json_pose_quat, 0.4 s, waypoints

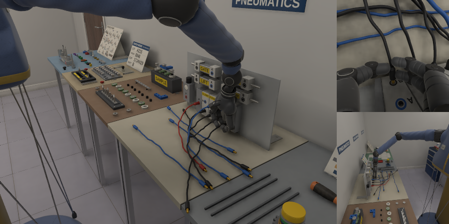R 835 -470 48, 9 24 -97, 19 95 26, 5, tips 0 -17 159, 15 6 161, -15 15 161. Base. Camera 41 -1212 639, 51 74 -43, 82 -58 -3
{"arm": {"position": [0.835, -0.470, 0.048], "rotation": [0.031, 0.100, 0.986, 0.126], "gripper": 0.005, "thumb": [0.000, -0.017, 0.159], "index": [0.015, 0.006, 0.161], "middle": [-0.015, 0.015, 0.161]}, "base": [0.000, 0.000, 0.000]}

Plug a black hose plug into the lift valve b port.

{"arm": {"position": [0.841, -0.470, 0.048], "rotation": [0.032, 0.100, 0.986, 0.126], "gripper": 0.000, "thumb": [0.000, -0.012, 0.157], "index": [0.015, 0.002, 0.158], "middle": [-0.015, 0.010, 0.159]}}
